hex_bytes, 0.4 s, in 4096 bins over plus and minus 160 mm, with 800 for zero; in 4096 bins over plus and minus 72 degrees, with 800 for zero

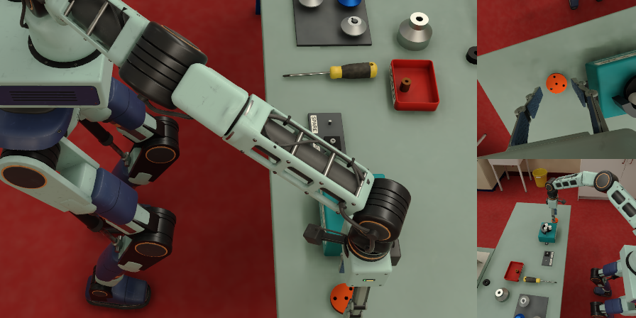R 196 1079 430, -1 100 0, -1 0 100, 72. Base. Camera 1891, 0 84 54, 100 -1 0

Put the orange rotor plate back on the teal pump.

7F77F292F8008017F27A4800800800
